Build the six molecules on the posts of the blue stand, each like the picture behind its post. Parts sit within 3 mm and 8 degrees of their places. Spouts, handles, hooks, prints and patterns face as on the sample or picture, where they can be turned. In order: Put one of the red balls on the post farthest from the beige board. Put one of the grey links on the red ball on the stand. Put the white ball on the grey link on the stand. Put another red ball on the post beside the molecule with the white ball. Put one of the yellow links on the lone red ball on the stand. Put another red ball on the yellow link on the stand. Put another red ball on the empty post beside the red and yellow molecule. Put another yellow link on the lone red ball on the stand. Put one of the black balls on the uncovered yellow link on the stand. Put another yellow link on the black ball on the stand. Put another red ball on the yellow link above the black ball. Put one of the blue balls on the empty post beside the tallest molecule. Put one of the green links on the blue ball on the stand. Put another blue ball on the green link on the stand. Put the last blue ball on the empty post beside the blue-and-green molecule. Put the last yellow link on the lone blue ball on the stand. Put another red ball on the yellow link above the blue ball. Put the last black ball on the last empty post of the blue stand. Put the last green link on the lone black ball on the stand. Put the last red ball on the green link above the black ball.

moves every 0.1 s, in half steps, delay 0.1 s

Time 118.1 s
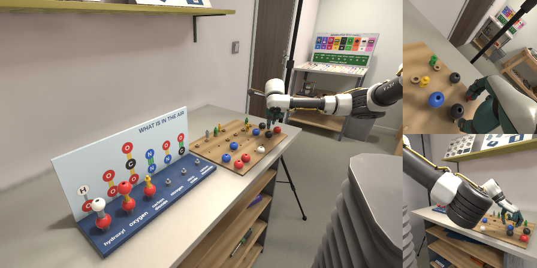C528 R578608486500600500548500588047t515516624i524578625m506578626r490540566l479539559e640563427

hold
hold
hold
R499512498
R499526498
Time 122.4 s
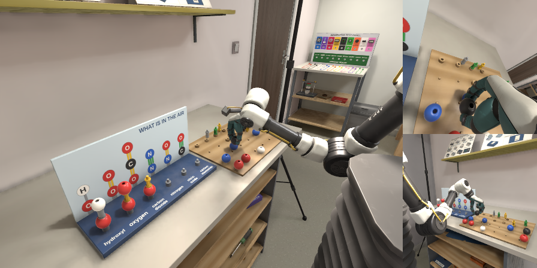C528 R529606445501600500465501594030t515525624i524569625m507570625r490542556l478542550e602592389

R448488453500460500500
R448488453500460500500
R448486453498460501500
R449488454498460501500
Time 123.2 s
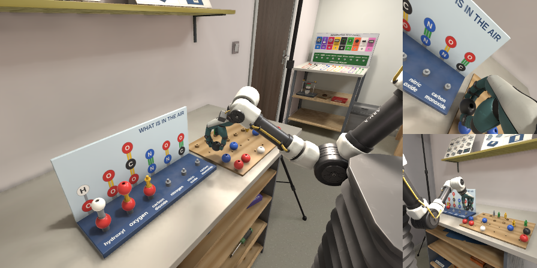C528 R509602427501600500422501562030t515525624i524569625m507570625r490542556l478542550e589591378

R446486451500460500500
R445486449500460500500
R444486451501460502500
R441484448500460503500
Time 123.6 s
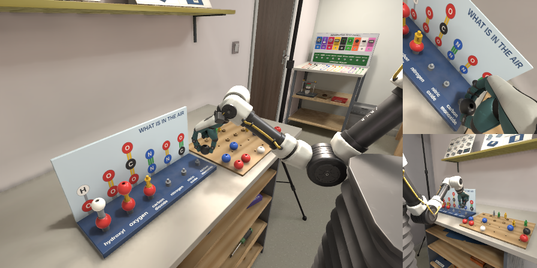C528 R498601418501600500408501539030t515525624i524569625m507570625r490542556l478542550e581588375

R440484446498460501500
R437484443500460500500
R432484440500460500500
R427484434500460500500
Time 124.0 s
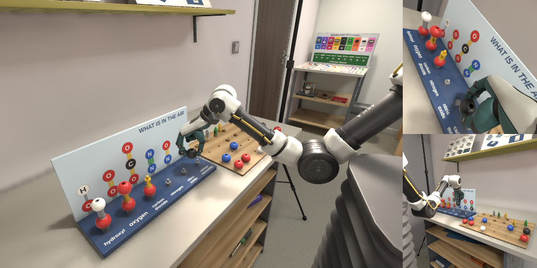C528 R487599410500600500401500516030t515525624i524569625m507570625r490542556l478542550e572582372

R420482429498460501500
R417480426498464501500
R417482426500470503500
R424484433501478502500
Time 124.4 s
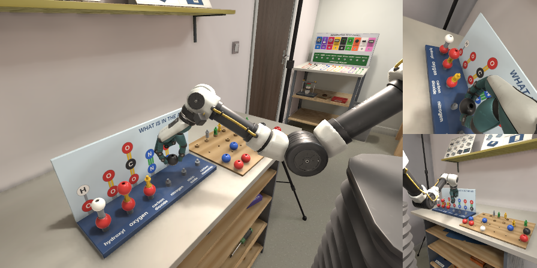C528 R473596397501600500401501489030t515525624i524569625m507570625r490542556l478542550e561573368

R436488444501488502500
R453492459
R467496470
R480498483500500500500
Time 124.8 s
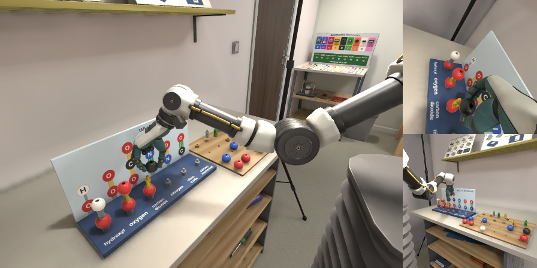C528 R457594384500600500403500476030t515525624i524569625m507570625r490542556l478542550e552562365

hold
hold
Rt502529490m499485495r500501500
hold
hold
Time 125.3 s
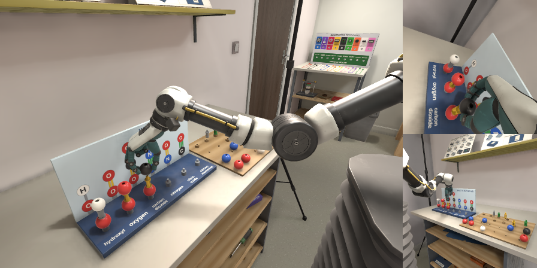C528 R454594382501600500403501476030t515525624i523569625m506570625r490543556l478542550e550560364

hold
R502502496
R501506494
R501510494
R502508496
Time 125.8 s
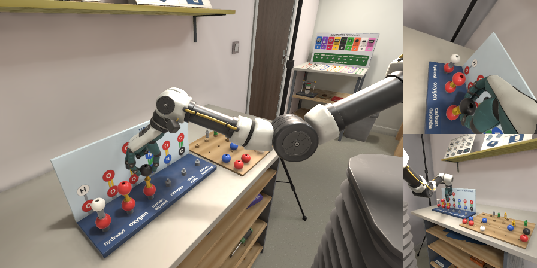C528 R454595382500600500403500476030t515525624i523569625m506570625r490543556l478542550e551560364

R503510497
R502508499
R502506499
hold
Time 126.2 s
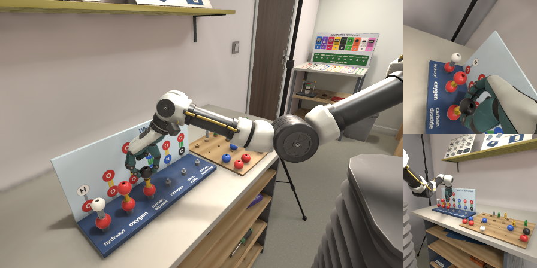C528 R454597382500600500403500476030t515525624i523569625m506570625r490543556l478542550e551560364

hold
R503510497500500500500
R504518499
R506524498
R506526498
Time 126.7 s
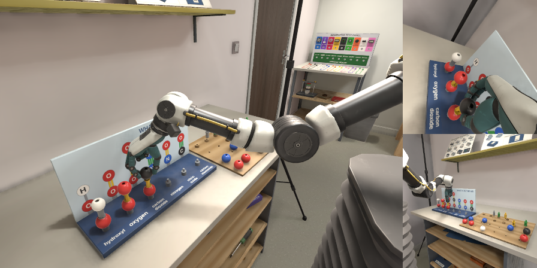C528 R454598382500600500403500476030t515525624i523569625m506570625r490543556l478542550e551561364

R506524498
hold
R503506497
R502496499
